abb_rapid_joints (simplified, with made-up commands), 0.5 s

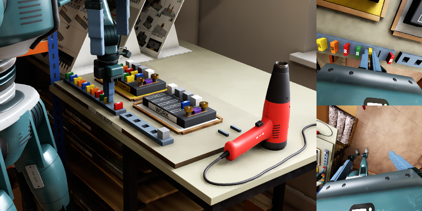R joints -20 134 32 103 -49 86 -149, 405 -299 1249, 0 0 -100, 0 -100 0, 110. L joints 57 102 -122 130 41 -41 100, 130 404 828, -1 0 -100, 78 -63 -1, 8. Torso joints 482. Base. Camera 701 -1093 1491, -24 89 -40, 96 26 1
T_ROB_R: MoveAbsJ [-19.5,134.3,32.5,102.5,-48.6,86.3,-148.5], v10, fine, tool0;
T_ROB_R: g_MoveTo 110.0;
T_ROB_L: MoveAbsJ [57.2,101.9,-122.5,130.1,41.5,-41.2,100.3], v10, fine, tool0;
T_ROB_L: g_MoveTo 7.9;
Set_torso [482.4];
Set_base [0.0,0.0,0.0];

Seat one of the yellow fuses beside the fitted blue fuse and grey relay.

T_ROB_R: MoveAbsJ [-19.8,134.5,32.5,102.4,-48.6,86.2,-148.5], v10, fine, tool0;
T_ROB_L: MoveAbsJ [61.1,107.1,-110.1,134.4,59.2,-51.7,87.5], v150, fine, tool0;
T_ROB_L: g_MoveTo 0.0;
Set_base [-0.2,-0.1,0.0];
